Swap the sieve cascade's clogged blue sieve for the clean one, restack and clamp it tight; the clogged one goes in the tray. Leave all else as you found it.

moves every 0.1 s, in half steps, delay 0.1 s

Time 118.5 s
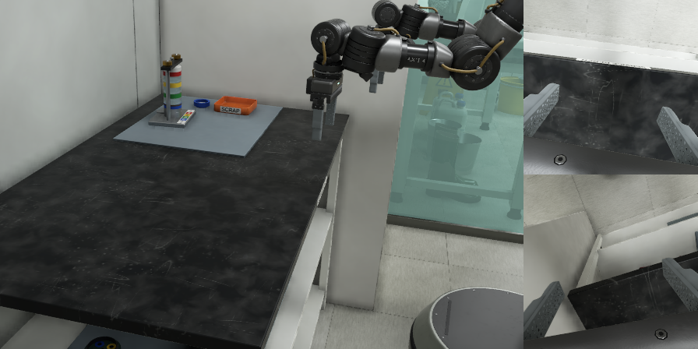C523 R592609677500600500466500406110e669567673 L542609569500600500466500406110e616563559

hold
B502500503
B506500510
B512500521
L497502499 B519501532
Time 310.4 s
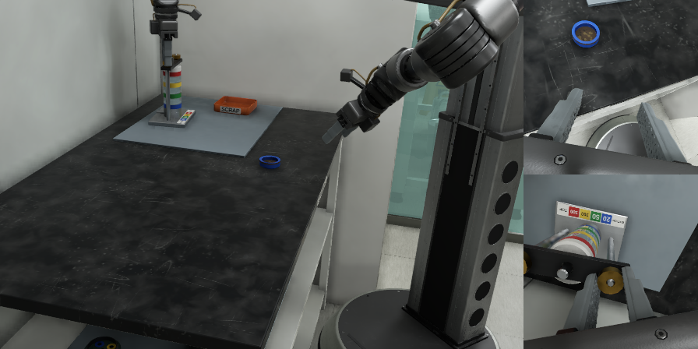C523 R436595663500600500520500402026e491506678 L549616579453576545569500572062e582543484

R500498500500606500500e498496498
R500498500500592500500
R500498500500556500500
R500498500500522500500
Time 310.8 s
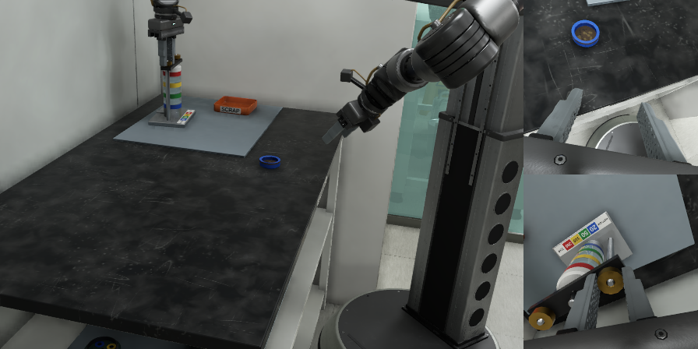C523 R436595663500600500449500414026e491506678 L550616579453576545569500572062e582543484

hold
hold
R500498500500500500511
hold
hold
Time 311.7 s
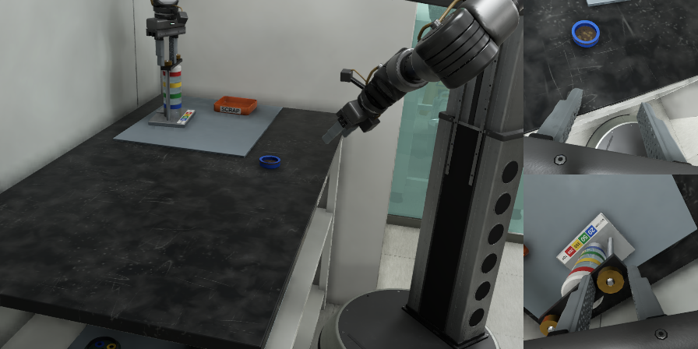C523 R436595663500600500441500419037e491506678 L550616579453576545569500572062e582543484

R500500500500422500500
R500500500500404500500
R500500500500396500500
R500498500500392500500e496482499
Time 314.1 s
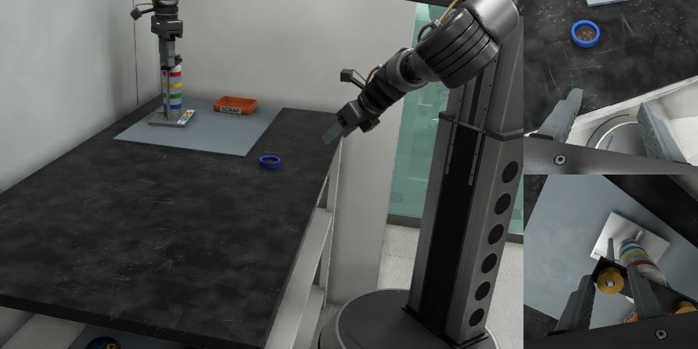C523 R436595663500600500437500578037e489496676 L550616579453576545569500572062e582543484

R500500498500396500500
R500500502500410500500e500504502
R500498500500444500500
hold
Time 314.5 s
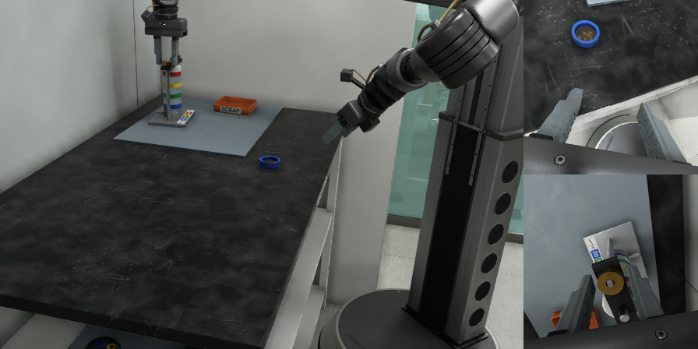C523 R436595663500600500401500511037e489496676 L549616579453576545569500572062e582543484

hold
hold
R500500498500500500493
hold
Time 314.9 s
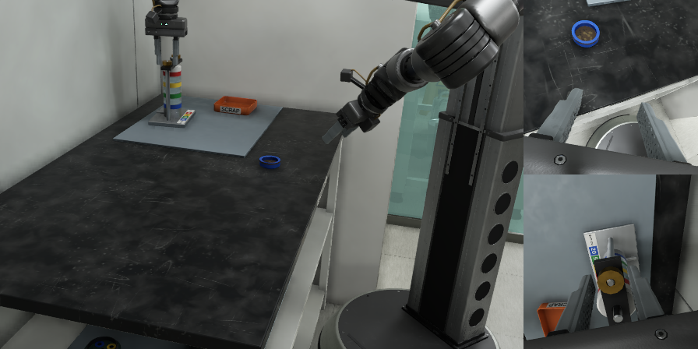C523 R436595663500600500400500507036e489496676 L550616579453576545569500572062e582543484

hold
R500498502500500500493
hold
R500498500500500500493
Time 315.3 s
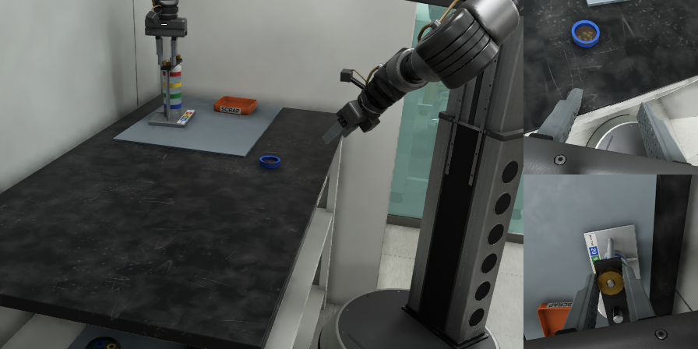C523 R436595663500600500400500507027e489496676 L550616579453576545569500572062e582543484

R500498500500514500500
R500498500500536500500
R500498500500564500500
R500498500500588500500
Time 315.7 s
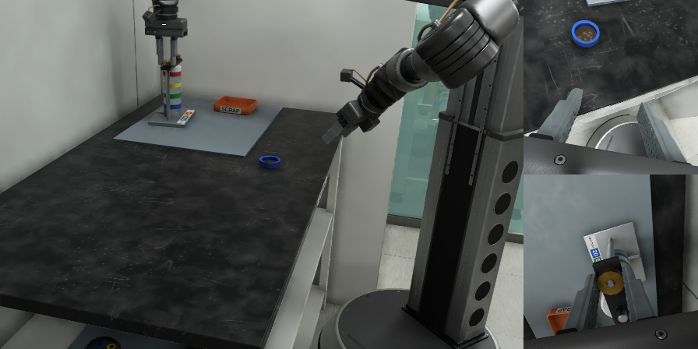C523 R436595663500600500405500532027e490497676 L550616579453576545569500572062e582543484

R500498500500602500500
R500498500500608500500
R500498500500610500500
R500498500500608500500
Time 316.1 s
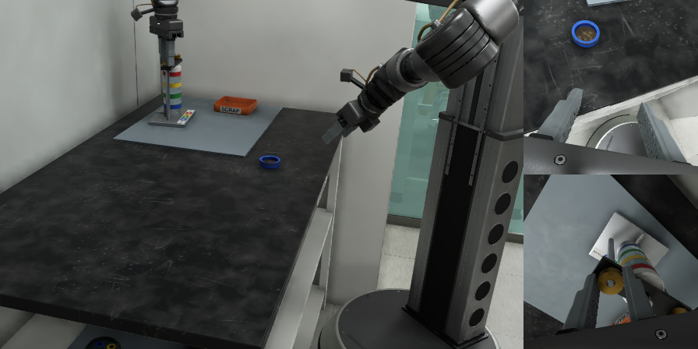C523 R436595663500600500445500583027e490500677 L550616579453576545569500572062e582543484

R500498500500608502500
R500498500500608502500
R500498500500608500500
R500498500500608500500
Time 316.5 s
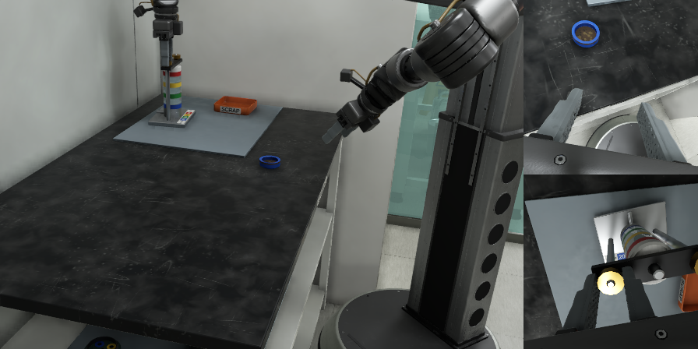C523 R436595663500600500520500598027e491503678 L549616579453576545569500572062e582543484

R500498500500608500500
R500498500500608500500
R500498500500608500500e500500500
R500498500500608500500
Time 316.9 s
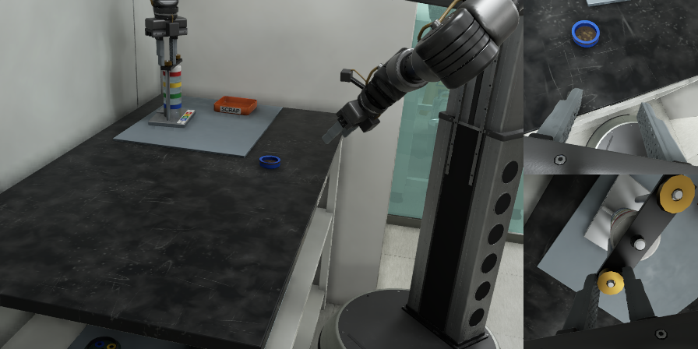C523 R436595663500600500589500546027e491506678 L550616579453576545569500572062e582543484

R500498500500608500500e498494500
R500498500500610500500
R500498500500608500500e498496500
R500498500500608500500
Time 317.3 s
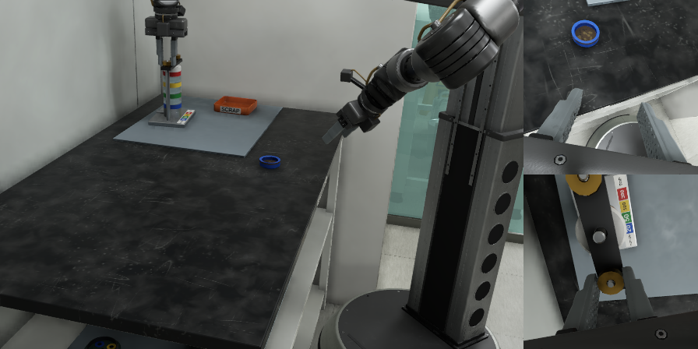C523 R436595664500600500595500470027e491506678 L550616579453576545569500572062e582543484

R500498500500608500500e500500500
R500498500500608500500
R500498500500608500500e498500498
R500498500500610500500e500494500
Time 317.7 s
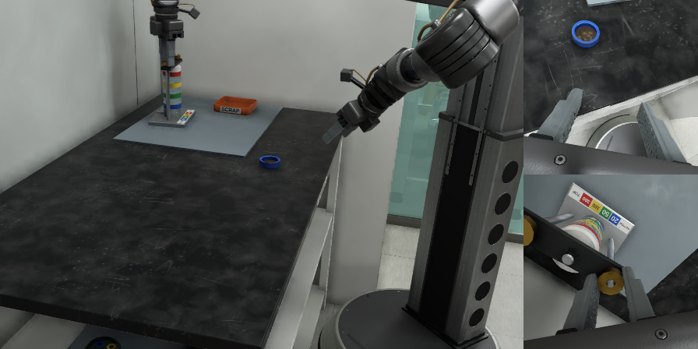C523 R436595663500600500555500416027e491506678 L550616579453576545569500572062e582543484

R500498500500610500500
R500498500500610500500e500502500
R500498500500606500500
R500498500500598500500
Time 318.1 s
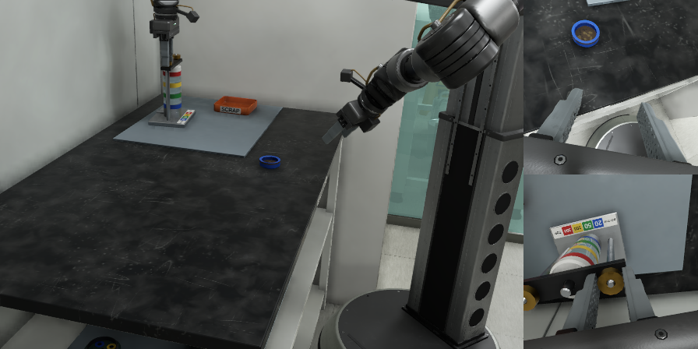C523 R436595663500600500471500404027e491506678 L550616579453576545569500572062e582543484

R500498500500576500500e500502498
R500498500500540500504
hold
R502498500500502500504
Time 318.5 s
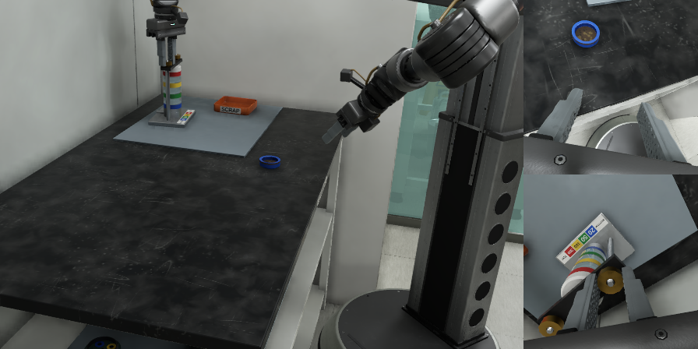C523 R436595664500600500440500420026e491507677 L550616579453576545569500572062e582543484

hold
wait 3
R502498500500500500511
hold
hold
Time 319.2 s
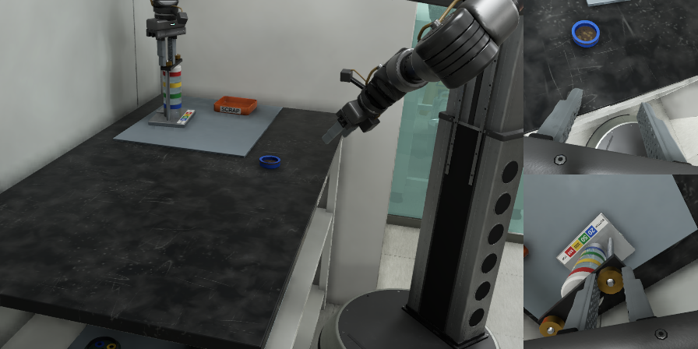C523 R436595664500600500440500420026e491507678 L549616579453576545569500572062e582543484

hold
R500500500500490500500
R500500500500472500500
R500500500500450500500
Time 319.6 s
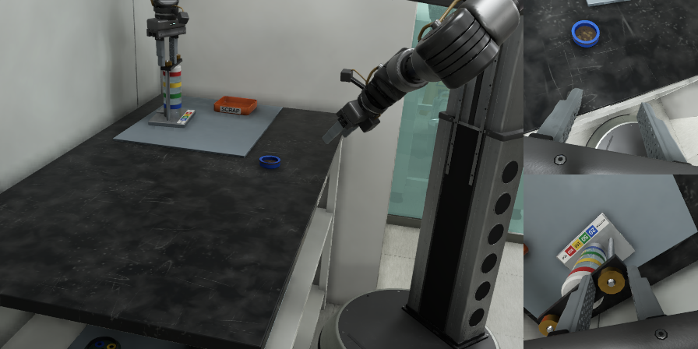C523 R436595664500600500445500417037e491507678 L550616579453576545569500572062e582543484

R500500500500430500500
R500498498500420500500
R500498498500418500500
R502500500500418500500
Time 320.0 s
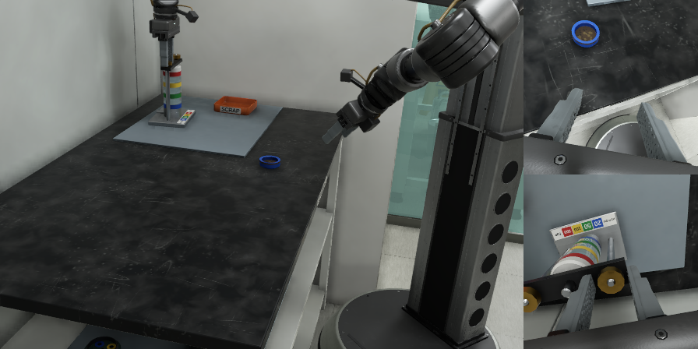C523 R436595663500600500500500400037e491505677 L550616579453576545569500572062e582543484

R500500500500422500500
R500498500500444500500
R500500500500472500500
hold
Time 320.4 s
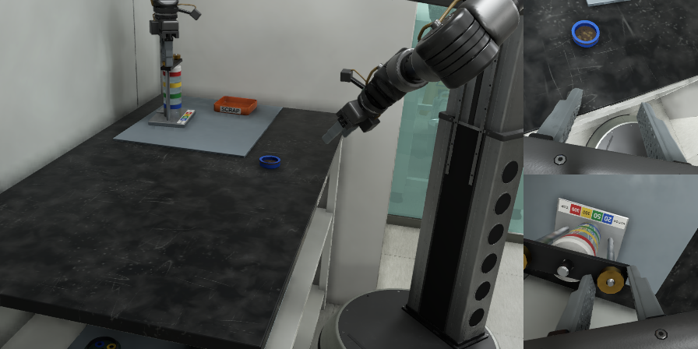C523 R436595663500600500539500408037e491504677 L550616579453576545569500572062e582543484

hold
hold
R500498500500500500493
hold
hold
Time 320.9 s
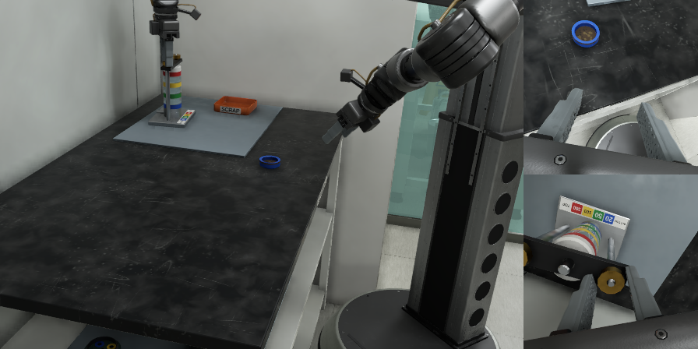C523 R436595663500600500540500408030e491504677 L550616579453576545569500572062e582543484

R502500500500500500493
hold
hold
R500500500500510500493
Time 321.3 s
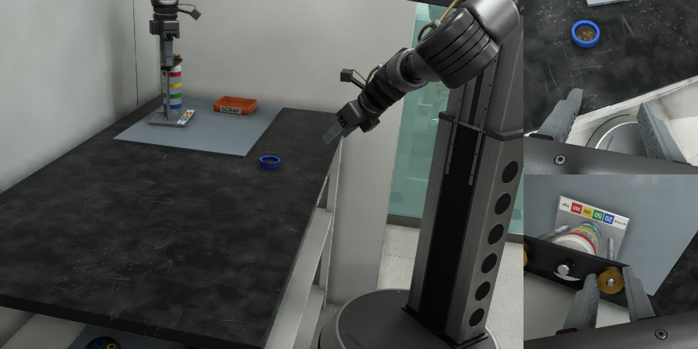C523 R436595663500600500540500408027e491504678 L550616579453576545569500572062e582543484

R500500500500528500500e500496500
R500500500500552500504
R500500500500572500500
R500500500500584500500
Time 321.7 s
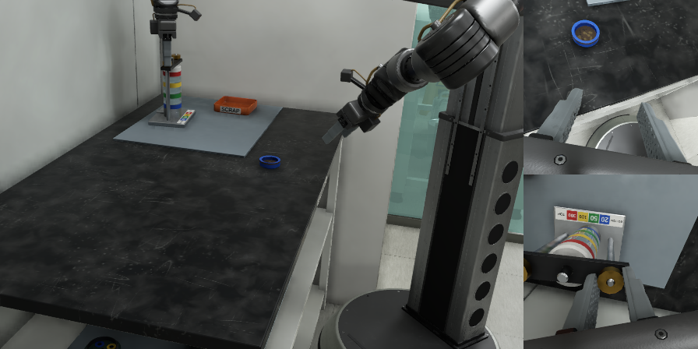C523 R436595663500600500516500401027e491504678 L550616579453576545569500572062e582543484

R500500500500586500500
R502500500500584500504
R502500500500580500504
R502500500500564500500
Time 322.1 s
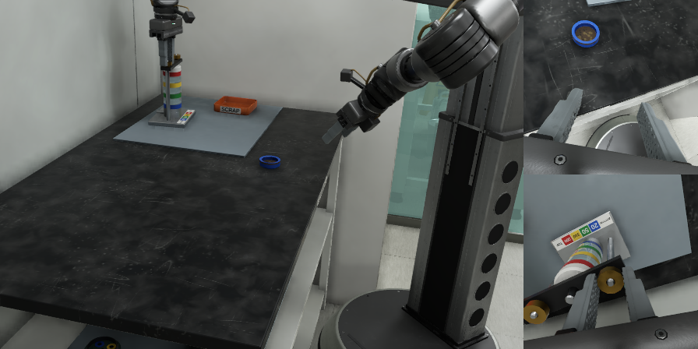C523 R436595663500600500459500409027e491506678 L550616579453576545569500572062e582543484

R500500500500534500504
hold
hold
hold
hold
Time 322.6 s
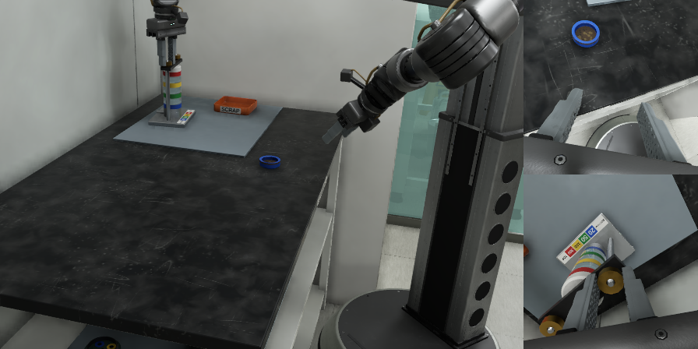C523 R436595663500600500441500419027e491507678 L550616579453576545569500572062e582543484

R500500500500502500535
hold
hold
hold
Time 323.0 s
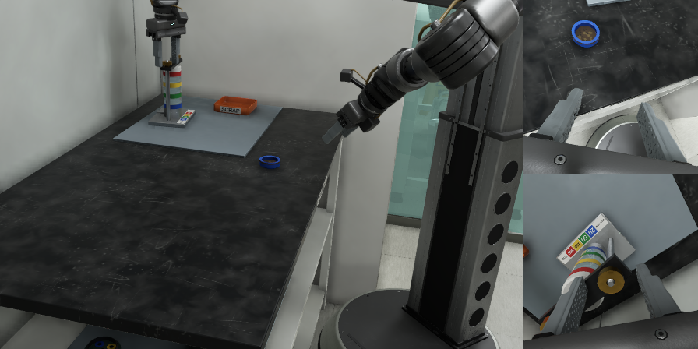C523 R436595664500600500440500420062e491507678 L550616579453576545569500572062e582543484

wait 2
R500492500
R500480500
R513474490500492500500
R532480471502480498500
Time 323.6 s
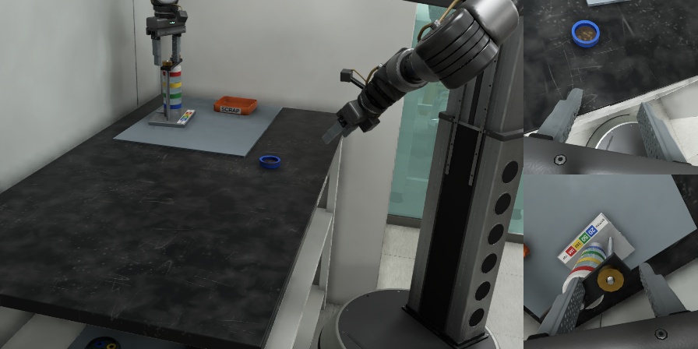C523 R436593663500600500441500420062e492506679 L549616579453576545569500572062e582543484

R555500451505468495500e507494517
R573526434507458493500e503502504
R581544426507452493500e499506494
R585550422505450491500
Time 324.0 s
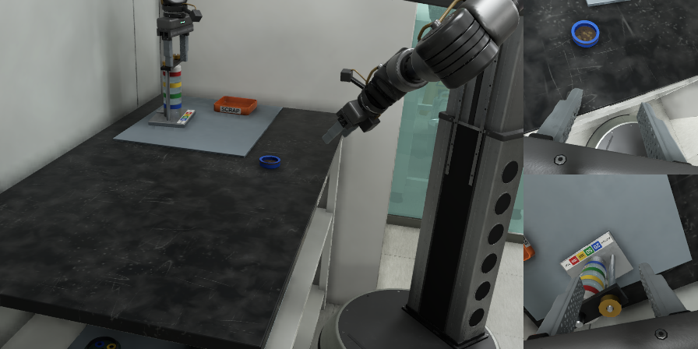C523 R446593654502600504458504409062e493505682 L550616579453576545569500572062e582543484

R585548424504450489500
R585548424504450489500e487518457
R585550424504450489500e483516444
R583546424504452489500
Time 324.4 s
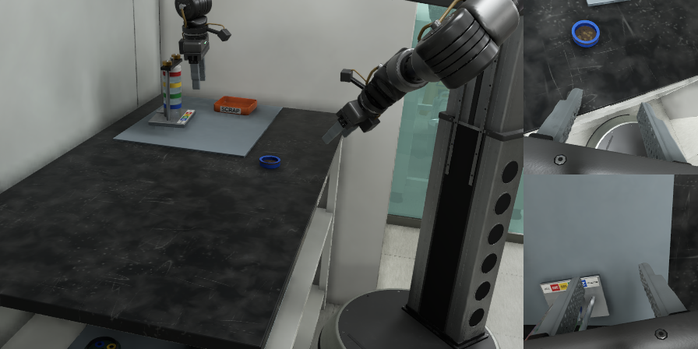C523 R464604638506599509495510401062e491509675 L550616579453576545569500572062e582543484

R585548424504450487500
R585548424502452486500e490530423
R585548424502452486500e490524410
R583546426502452486500e495528408
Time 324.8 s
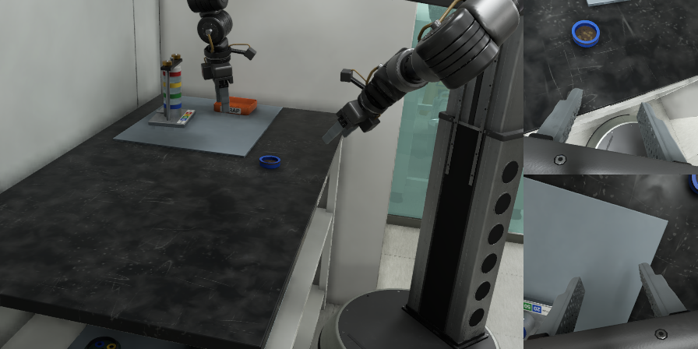C523 R484616620511598516535511407062e488516656 L549616579453576545569500572062e582543484

R583548426502450486500
R583548424501452484500
R580544429499454484500
R573540434500458486500
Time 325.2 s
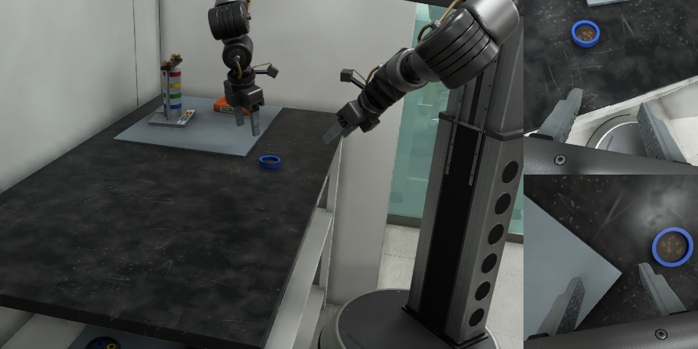C523 R502626604516596522567506426062e490525636 L550616579453576545569500572062e582543484

R559532448500468488500
R539520465499480492500
R522512482499488496500
hold
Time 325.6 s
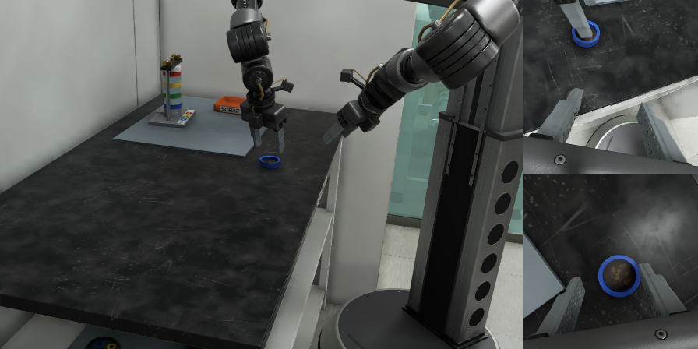C523 R512631595518595525580501440062e493530626 L550616579453576545569500572062e582543484

hold
hold
hold
R498508498500500500512
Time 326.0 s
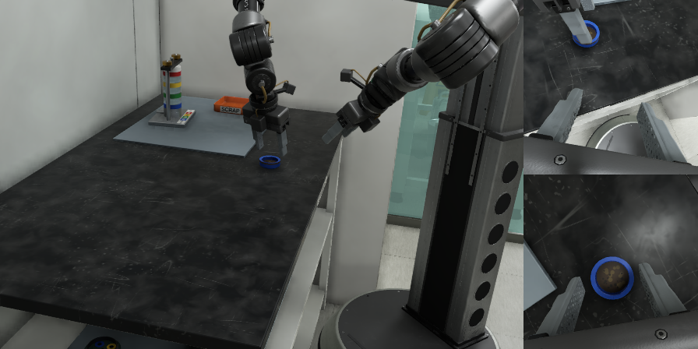C523 R513632594518595526582500442062e494531625 L550616579453576545569500572062e582543484

R498518498e505506493
R498528500e507508493
R498532500
R498530500
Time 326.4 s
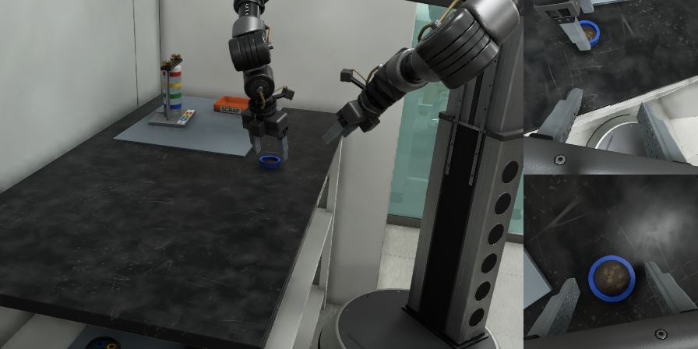C523 R512636594518595526582500442074e495532623 L550616579453576545569500572062e582543484

R500524500
R500512500
R500504500
hold
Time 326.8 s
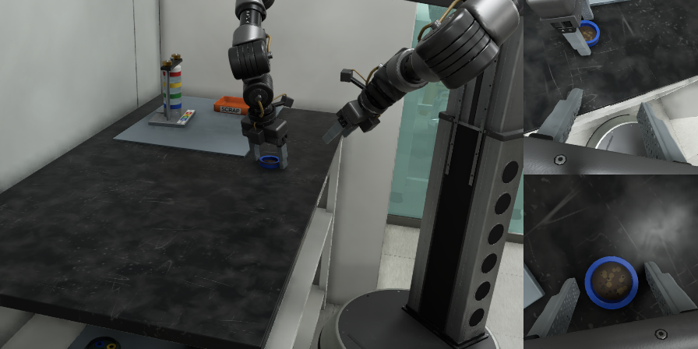C523 R512641594518595526582500442074e497535622 L550616579453576545569500572062e582543484

hold
R500500500500500500493
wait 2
R500500500500500500493
hold
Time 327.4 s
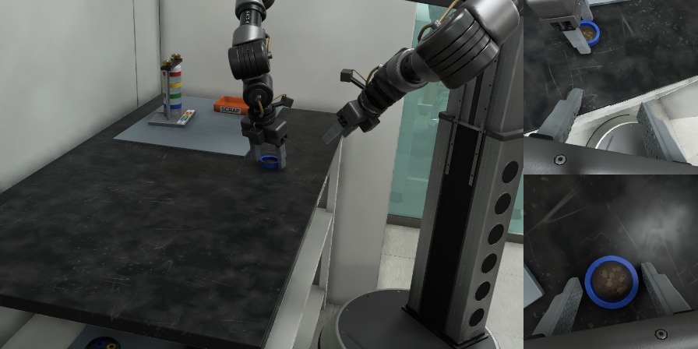C523 R512641594518595526582500442067e497535622 L550616579453576545569500572062e582543484

R500500500500500500493
hold
R500498500500500500493
hold
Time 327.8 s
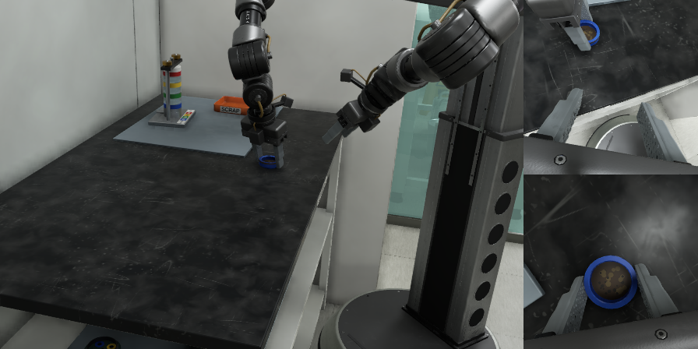C523 R512641594518595526582500442053e497535622 L550616579453576545569500572062e582543484

hold
R500498500
R500486500
R501468504
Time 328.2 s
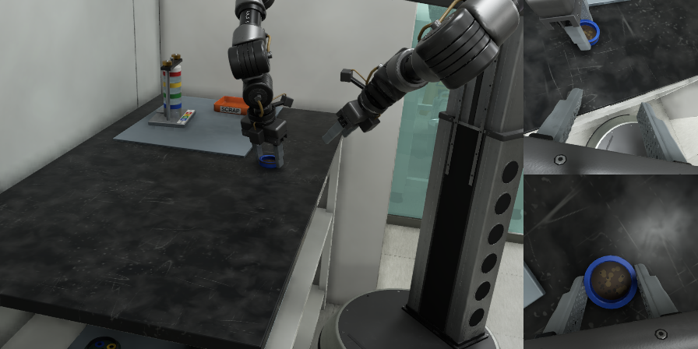C523 R512640594518595526582500442053e497535622 L550616579453576545569500572062e582543484

R496450525
R488440551
R479458586500502498500
R473484614e479470609
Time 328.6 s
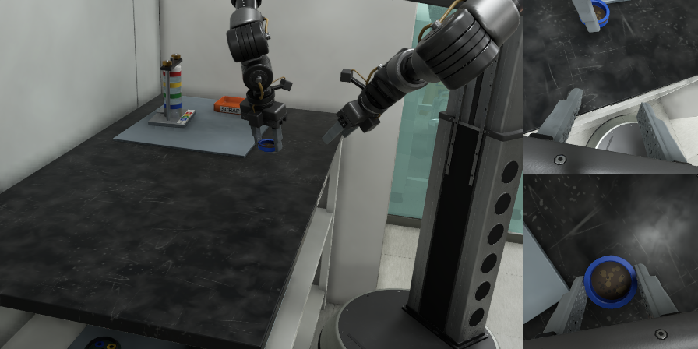C523 R510629604518595525582500442053e491527634 L550616579453576545569500572062e582543484

R470500630
R470500630500502500500
R470498628
R470498628
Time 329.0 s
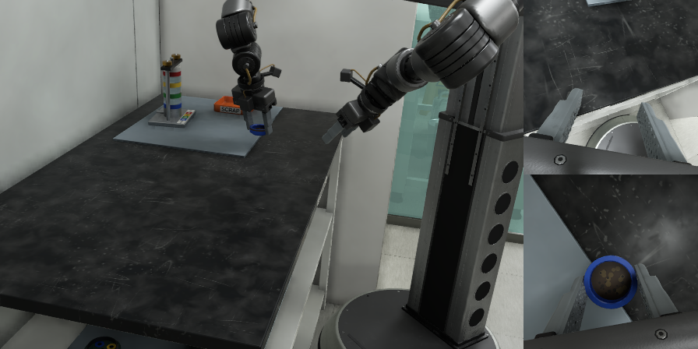C523 R504629628518595525581500441053e490524653 L549616579453576545569500572062e582543484

R472498628500502500500e516472601
R472498628e521472596
R470498628e524472587
R470500628500502502500
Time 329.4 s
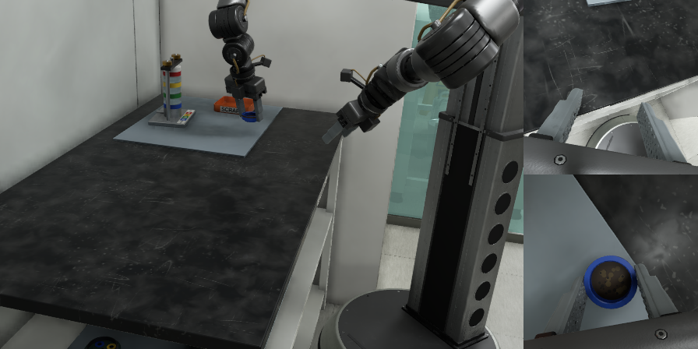C523 R497629658519595525580499440053e494517680 L550616579453576545569500572062e582543484

R469498624
R471498626500502500500
R470498628502502500500
R471500626
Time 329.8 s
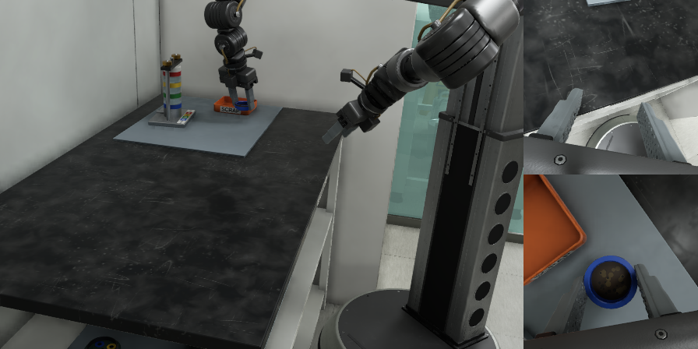C523 R491629682519595524579499439053e500513691 L550616579453576545569500572062e582543484

R472498618e519486533
R474498605500502502500
R482498576
R489498548
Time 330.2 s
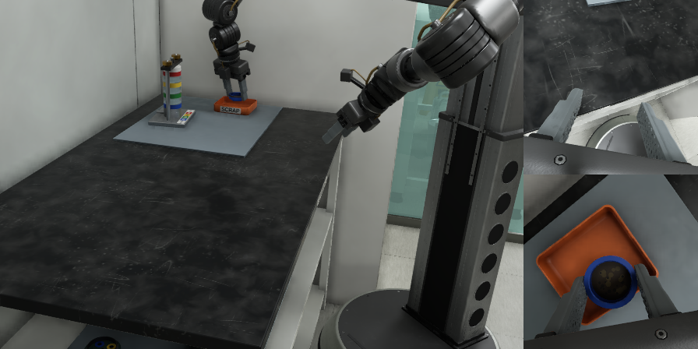C523 R486629706519595524578500438053e504511699 L550616579453576545569500572062e582543484

R495498521500500500500
hold
R500500500
hold
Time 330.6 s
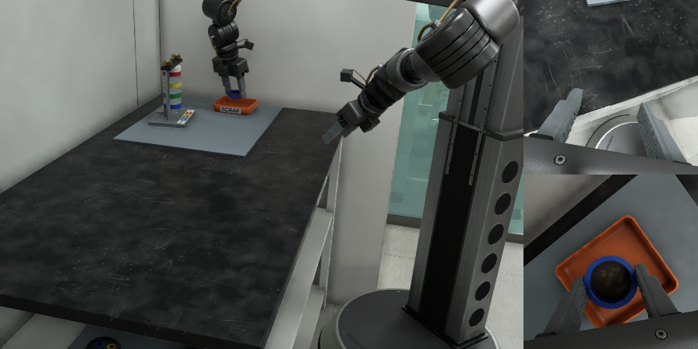C523 R485628710519595524578500438053e505511701 L550616579453576545569500572062e582543484

hold
R500508498
R500518498
R500526498
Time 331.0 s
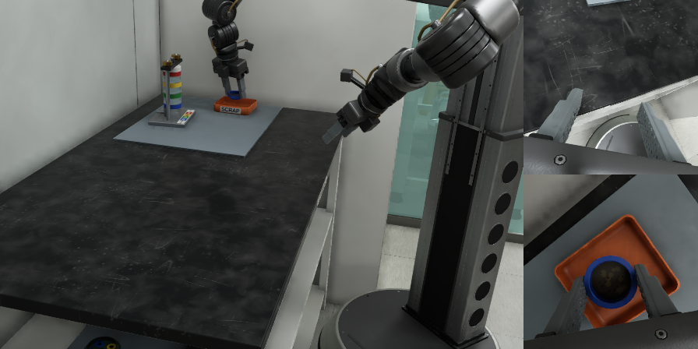C523 R485630710519595524578500438053e505513699 L550616579453576545569500572062e582543484

R500528500
R500528500
R500524500
R502518498
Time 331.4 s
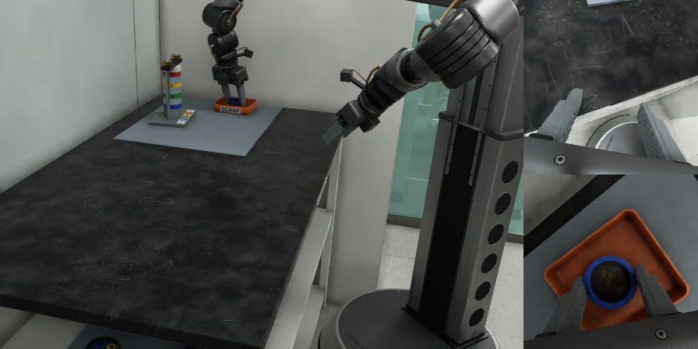C523 R485636710519595524578500438053e504516697 L550616579453576545569500572062e582543484

R502512500
R500506500
hold
hold
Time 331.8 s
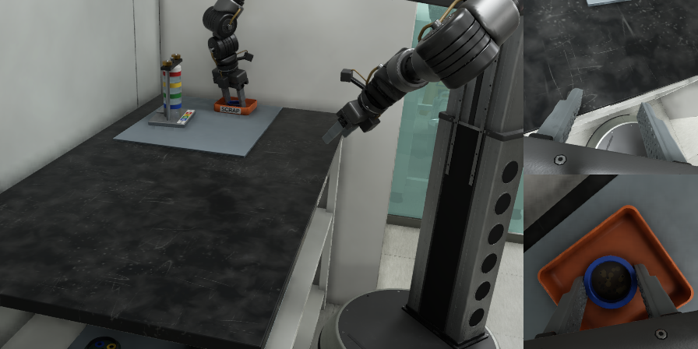C523 R485638710519595524578500438053e504519695 L550616579453576545569500572062e582543484

hold
R500502500500500500518
hold
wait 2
R500500500
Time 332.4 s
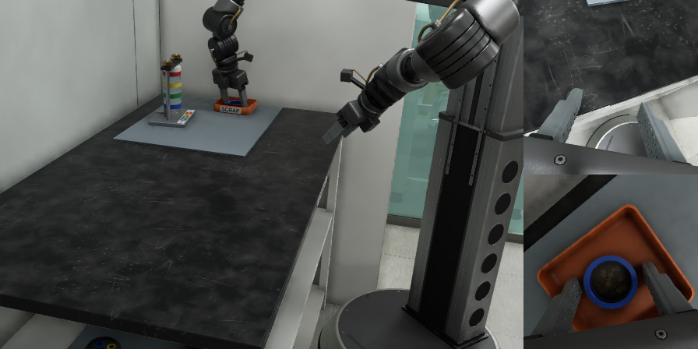C523 R485638710519595525578500438071e504519695 L550616579453576545569500572062e582543484

hold
R500492500
R500480500
R502460498
R503438491
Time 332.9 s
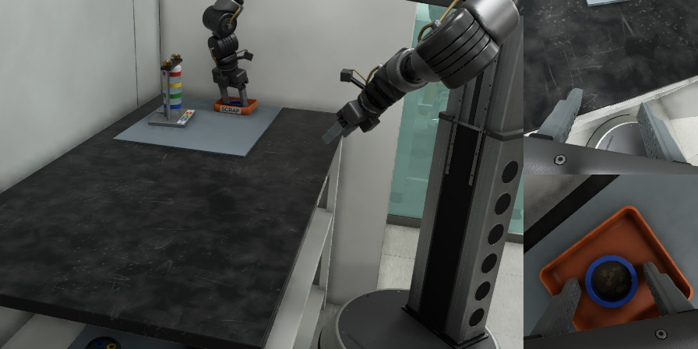C523 R485636710519595525578500438071e504517696 L550616579453576545569500572062e582543484

R507428470
R517432439
R524436411e500462510
R527442401500500498500e489470494
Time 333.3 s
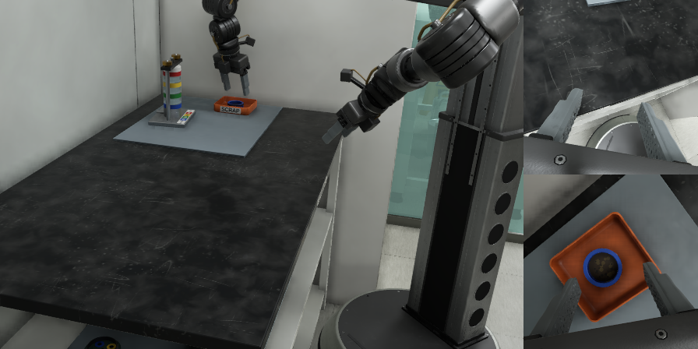C523 R486623703519595524578501438071e506508703 L550616579453576545569500572062e582543484

R525448403
R524454409
R521462428
R515474451
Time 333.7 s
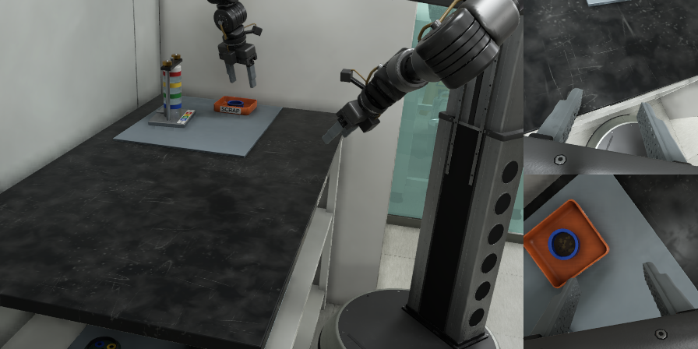C523 R491612684519595524578500438071e504503701 L550616579453576545569500572062e582543484

R508486472
hold
hold
hold
